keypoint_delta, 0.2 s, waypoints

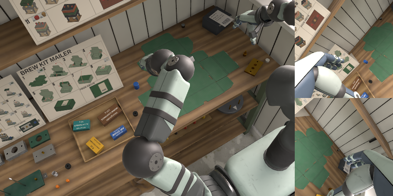R 256 757 693, 1 100 0, -49 0 87, 81, tips 13 -10 103, 18 89 104, 3 90 105, -11 90 102. L -64 735 529, 1 100 0, 49 0 -87, 81, tips 13 10 103, 18 -89 104, 3 -89 105, -11 -90 102. Base. Camera 2030, -11 85 51, 99 13 0

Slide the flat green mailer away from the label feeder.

R508502507499500498499500498 L509499507498501498498501498 B500502500
